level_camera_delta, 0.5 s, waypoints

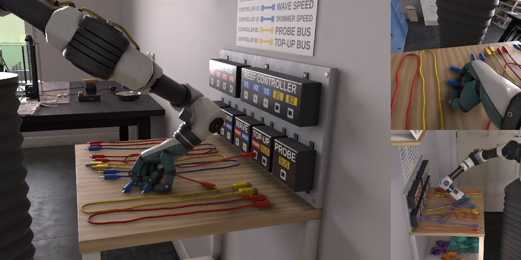R -101 376 843, -15 88 -46, -95 0 31, 12, tips 17 27 106, 18 66 108, 7 44 75, -10 40 66, -22 39 60. Base. Camera 373, 0 26 97, 100 -1 0

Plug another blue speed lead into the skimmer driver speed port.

R499501500500501501493t500505500i501495500m500500500r500500500l500500500 B500500500
